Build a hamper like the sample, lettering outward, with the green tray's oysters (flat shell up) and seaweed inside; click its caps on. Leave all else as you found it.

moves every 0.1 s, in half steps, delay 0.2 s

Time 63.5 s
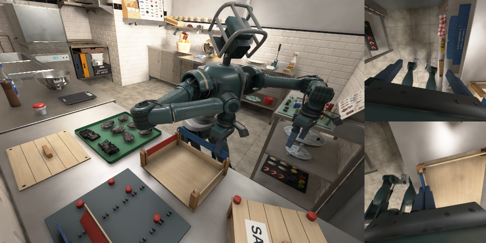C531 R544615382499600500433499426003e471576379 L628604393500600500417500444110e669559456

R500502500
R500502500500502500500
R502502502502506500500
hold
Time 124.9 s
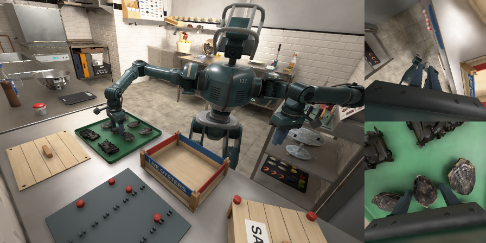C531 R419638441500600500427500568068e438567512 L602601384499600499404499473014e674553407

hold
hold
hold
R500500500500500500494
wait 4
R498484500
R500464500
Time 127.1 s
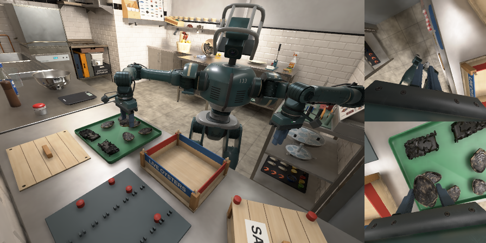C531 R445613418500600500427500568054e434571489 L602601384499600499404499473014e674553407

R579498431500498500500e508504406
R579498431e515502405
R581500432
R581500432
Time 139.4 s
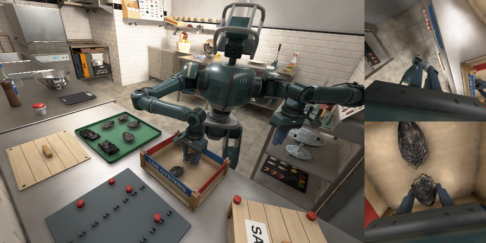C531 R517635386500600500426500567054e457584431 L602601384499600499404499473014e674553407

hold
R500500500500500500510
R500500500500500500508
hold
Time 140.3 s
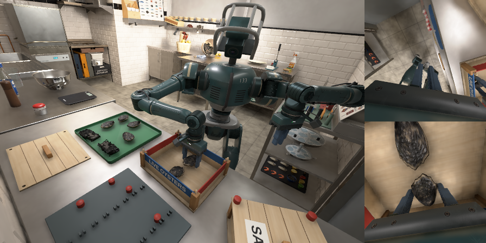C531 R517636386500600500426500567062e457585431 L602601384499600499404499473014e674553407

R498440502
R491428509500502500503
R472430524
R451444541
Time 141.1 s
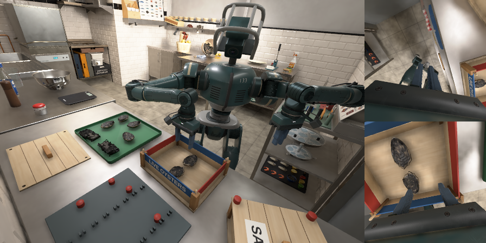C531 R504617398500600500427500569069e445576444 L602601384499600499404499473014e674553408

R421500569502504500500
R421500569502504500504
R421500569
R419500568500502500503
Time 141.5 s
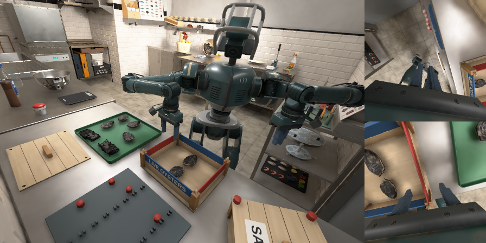C531 R487617413500600500429500570073e436574467 L602601384499600499404499473014e674553407

R419500568
R421500569502502500500
R421500567502504502500e512480619
R421502567500504502504e523486615
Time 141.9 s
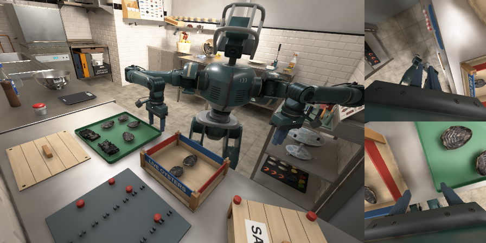C531 R470617428500600500430501571076e434569494 L602601384499600499404499473014e674553407

R421500569
R419500568500502500503
R419500568502504500500
R421502565
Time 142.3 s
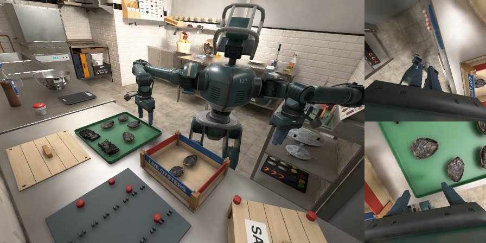C531 R454617443500600499431501573083e441566518 L602601384499600499404499473014e674553408

R433510554e534496556
R449522543500502502500
R470528524
R488530510
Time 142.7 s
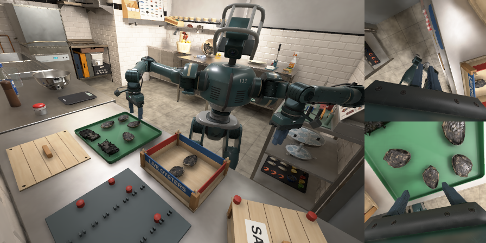C531 R440620455500600500433500574083e449564530 L602601384499600499404499473014e674553408

R498520502
hold
hold
hold
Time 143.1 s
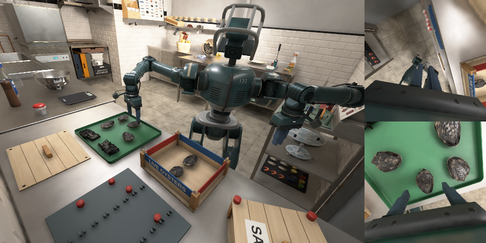C531 R438624457500600500433500574083e450564531 L602601384499600499404499473014e674553408

hold
R500518500500500500492
R498536500500500498488
R498546500
R498548498500500500500
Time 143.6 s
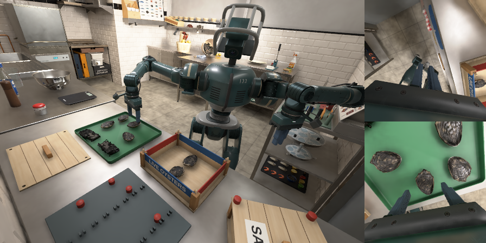C531 R438627457500600500433500574071e449563531 L602601384499600499404499473014e674553408

R500544498
R500536500e495506493
R500520500
R500506500
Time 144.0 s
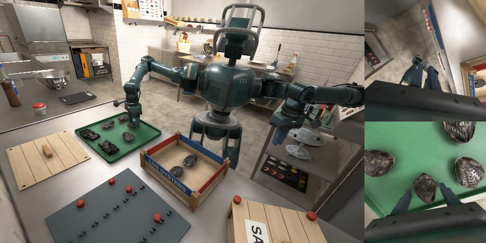C531 R438637457500600500433500574071e448563529 L602601384499600499404499473014e674553408

hold
R500500502500500500479
R500500500
hold
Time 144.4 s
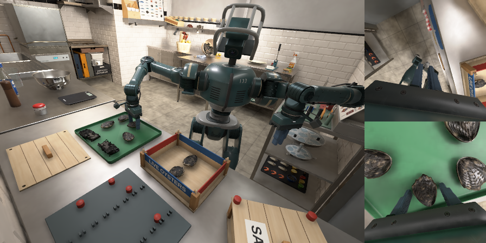C531 R438638457500600500433500574065e448564529 L602601384499600499404499473014e674553407

hold
hold
hold
R500484500500500500494
R500464500
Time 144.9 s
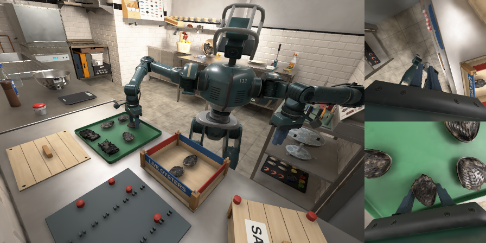C531 R438638457500600500433500574054e448564529 L602601384499600499404499473014e674553408

R502440498
R507424495
R519418485e495508493
R533426473502498500500e483510479
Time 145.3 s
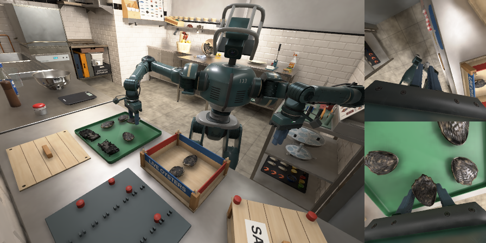C531 R438626456500600500433500574054e449563530 L602601384499600499404499473014e674553408

R551444455e469510453
R570464442500496500500e462508433
R579482435e460510419
R581494434500496500500e458516407
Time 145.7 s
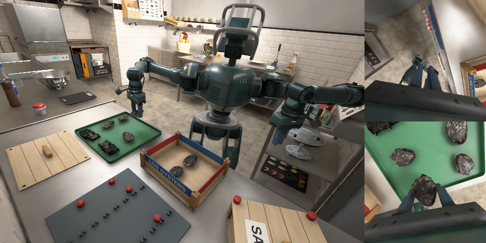C531 R449614447500600500432500573054e443565522 L602601384499600499404499473014e674553408

R581498432
R580498429498496498500
R581500432
R582498430500498498500
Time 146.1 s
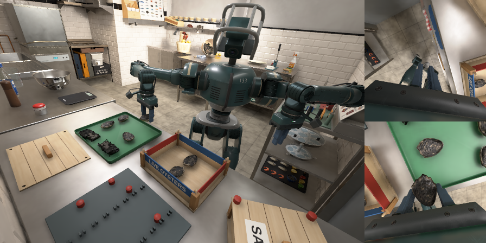C531 R465613432499600500430500571054e435568500 L602601384499600499404499473014e674553407

R582498430500496500500
R582500430
R581500432498496500500
R581498432
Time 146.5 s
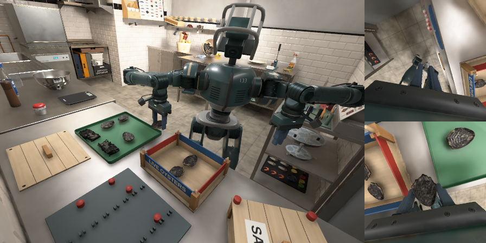C531 R482613417500600500428499570054e434572472 L602601384499600499404499473014e674553407

R577498435500498498500
R570498440500496500500
R553498456
R535500471
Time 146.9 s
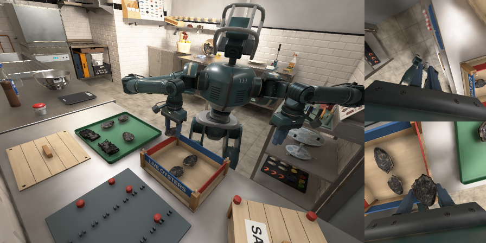C531 R498612403500600501427499568054e442575449 L602601384499600499404499473014e674553407

R516500486
hold
hold
hold
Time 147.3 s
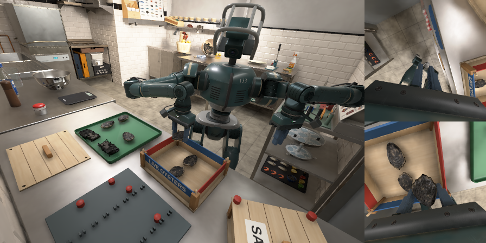C531 R503612399499600500426499568054e446575443 L602601384499600499404499473014e674553407

hold
R500512500
R502528500
R502546500
R500558498
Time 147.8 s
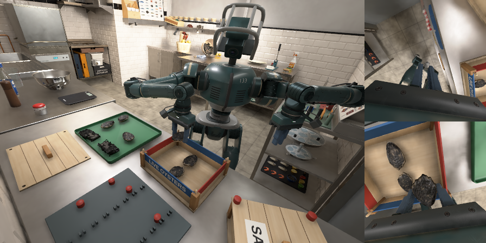C531 R503615399499600500426500568054e446576443 L602601384499600499404499473014e674553407

R500566500500500498500
R500568500
R500558500e497516508
R500544500
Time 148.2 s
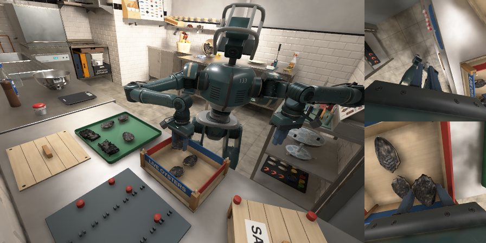C531 R503629399500600500426500568054e445582445 L602601384499600499404499473014e674553407

R500530500
R500522500
hold
hold
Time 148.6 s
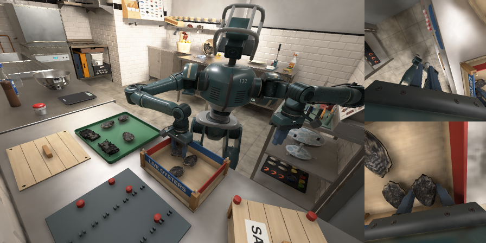C531 R503636399500600500426500568054e445584446 L602601384499600499404499473014e674553408

hold
R502504500500500500510
R502504500500500500508
hold
hold
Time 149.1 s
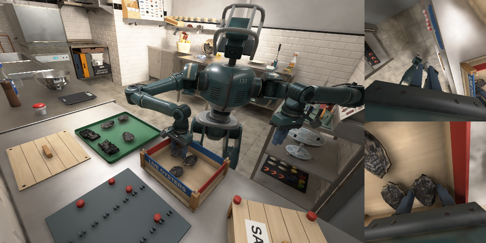C531 R503637399500600500426500568062e445584446 L602601384499600499404499473014e674553408

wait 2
R500482500
R500462500
R498440500
R496424501
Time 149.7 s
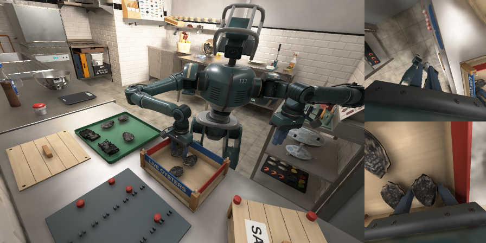C531 R503634399500600500426500568062e445583446 L602601384499600499404499473014e674553408

R485420508
R467428517500498500503
R439454531500496500500
R417478542500496502500
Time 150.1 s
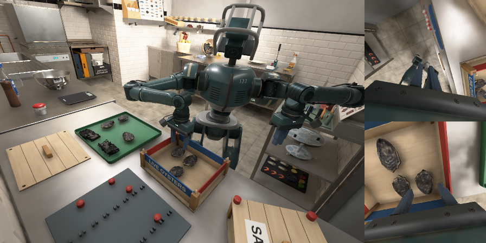C531 R501619400500600500426500568062e443577447 L602601384499600499404499473014e674553408

R406494548502496502500
R404500548502496500505
R404502548500496500500
R406500548500496500500
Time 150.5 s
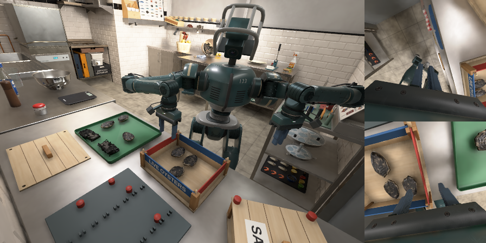C531 R484614409500600500424500565069e435574468 L602601384499600499404499473014e674553408

R406500548500494500500
R404500546500494502504
R404500548
R404500548502496500500
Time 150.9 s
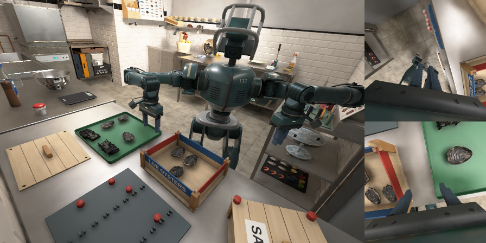C531 R464614420500600500422501562074e434571490 L602601384499600499404499473014e674553408

R404500546502496500500
R404500546500494500504
R404500548500494502500e516492557
R404500548500496502500
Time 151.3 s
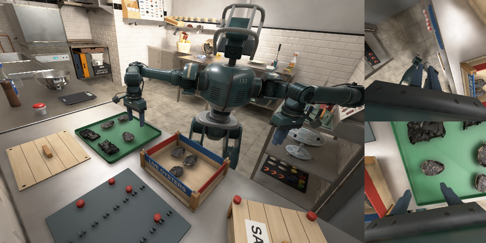C531 R444614430500600500420500560078e437567506 L602601384499600499404499473014e674553408

R404500546500496502500
R404500548500496500505
R404500548500494500500
R408504547e506502515
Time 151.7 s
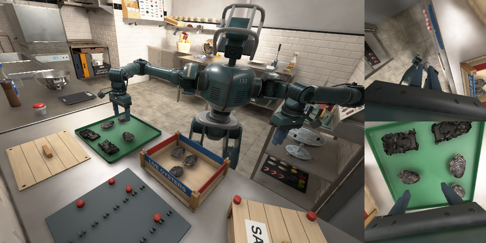C531 R423614441500600500418500557082e440565515 L602601384499600499404499473014e674553408

R421522539502496502500
R439542529
R463546517500498502500
R485538506
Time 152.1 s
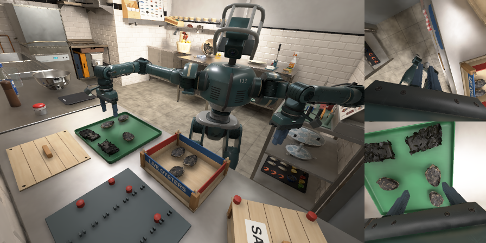C531 R406617450501600500416500555083e441565517 L602601384499600499404499473014e674553408

R498522502
hold
hold
hold
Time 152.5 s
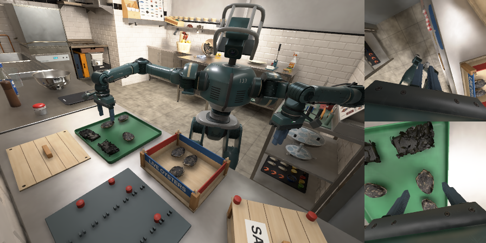C531 R403624452500600500416500554083e441565517 L602601384499600499404499473014e674553408

hold
R500516500500498500492
R500534500500496500488
R500548500500496500500
R500550500
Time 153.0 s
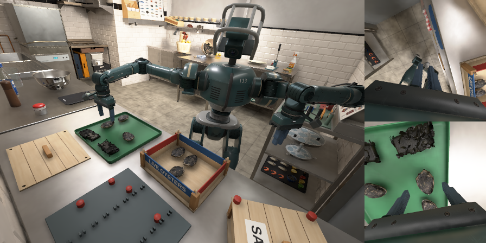C531 R403626452500600500416500553075e441565517 L602601384499600499404499473014e674553408

R500546500
R500536498
R500520500
hold
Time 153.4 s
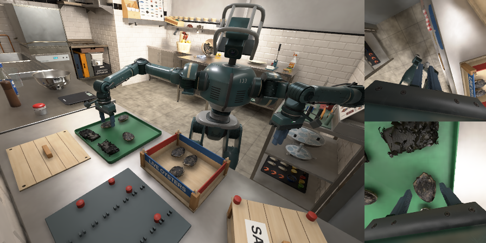C531 R402636452500600500415500552071e440565515 L602601384499600499404499473014e674553408

R500500500
R500500500500500500479
hold
hold
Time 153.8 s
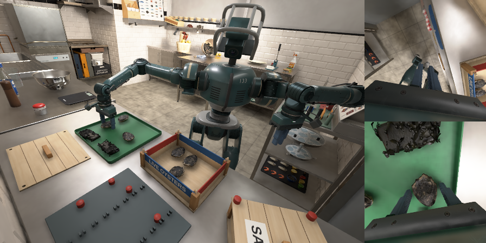C531 R402638452500600500415500552071e440565515 L602601384499600499404499473014e674553408

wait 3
R500500500500500500494
hold
hold
R500482500
R500462500
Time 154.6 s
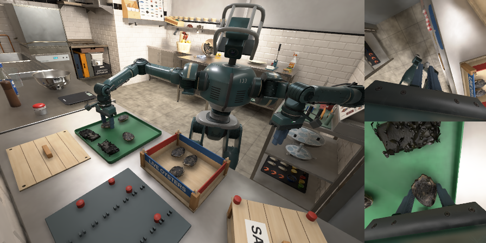C531 R402638452500600500415500552054e440565515 L602601384499600499404499473014e674553408

R502438498e503506509
R507424493
R519420483
R535426473502502500500
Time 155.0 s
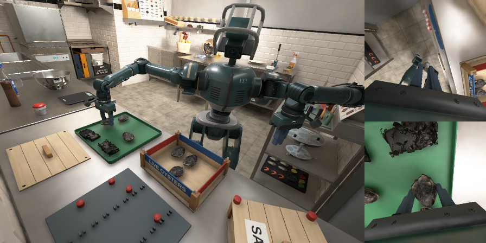C531 R403628452500600500415500552054e441566517 L602601384499600499404499473014e674553407

R555442456500504500500
R571462444500504498500
R581482435500504498500
R583494432500506500500
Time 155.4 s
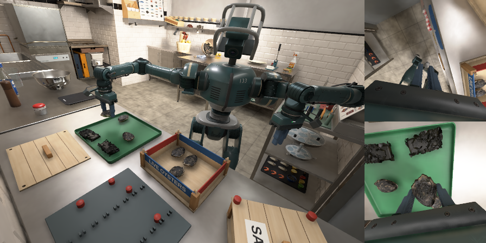C531 R411614445499600500416500554054e439566513 L602601384499600499404499473014e674553407

R585500432500506500500
R585500434500506498500
R583500432500506498500
R583500432
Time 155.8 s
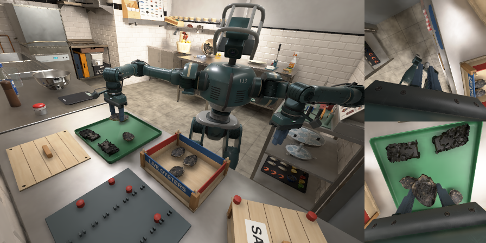C531 R429613430499600500418499557054e436568502 L602601384499600499404499473014e674553407

R585500432498504500500
R583498434498506500500
R583498434500506500500
R583498432500506498500e506512406
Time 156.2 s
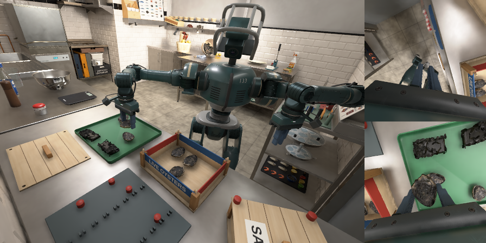C531 R446613415500600500420500560054e434571486 L602601384499600499404499473014e674553407

R583500432500506498500e512506409
R583498432498506500500
R583498434498506500500
R583498434500506500500
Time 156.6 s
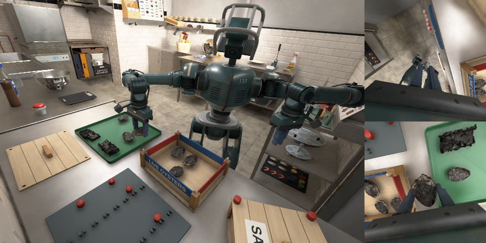C531 R464613400500600501423500564054e436574465 L602601384499600499404499473014e674553408

R578500437500504500500
R572500442500504500500
R553500456
R535498471498502500500
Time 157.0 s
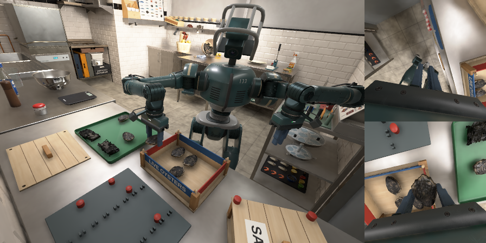C531 R481613386500600501425499566054e444575446 L602601384499600499404499473014e674553408

R518498487
hold
R500500500
hold
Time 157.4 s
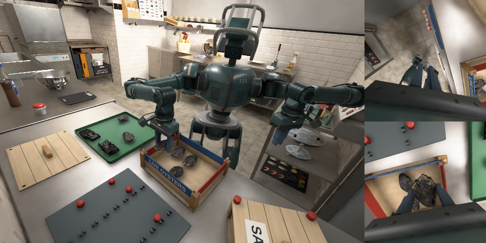C531 R487613381499600500426500568054e447575441 L602601384499600499404499473014e674553408

hold
R500512500
R502528500
R502546500
R500560500
